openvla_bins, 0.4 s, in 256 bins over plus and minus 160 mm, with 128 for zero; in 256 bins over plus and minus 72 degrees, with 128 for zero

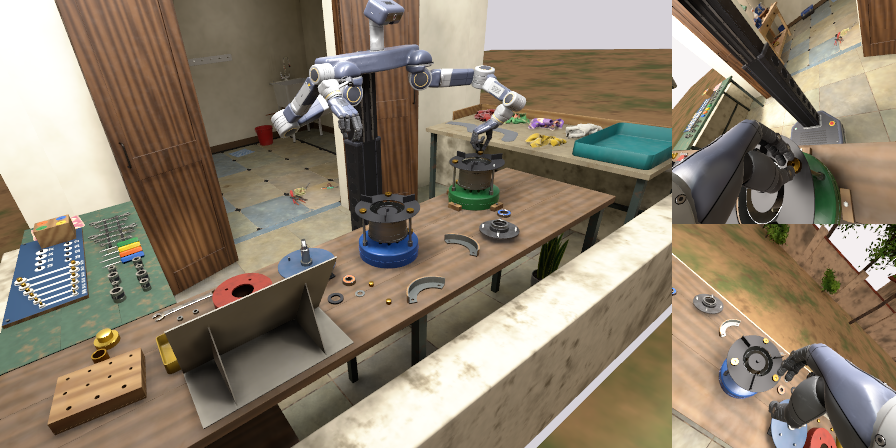R 51 -310 1336, 9 88 47, 62 32 -72, 38, tips 15 20 125, 24 73 125, 6 73 126, -10 40 66, -21 39 60. L 661 -347 1715, 9 88 47, 90 14 -42, 5, tips 15 -37 124, 24 -57 126, 7 -57 125, -10 -40 66, -22 -39 60. Base. Camera 782, -9 -88 -47

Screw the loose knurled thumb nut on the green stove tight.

128 128 128 128 128 128 101 128 128 128 128 128 128 128 128 128 128 128 128 128 128 128 128 127 128 123 74 99 87 128 139 128 128 117 128 128 118 127 128 128 128 128 128 128 128 128 128
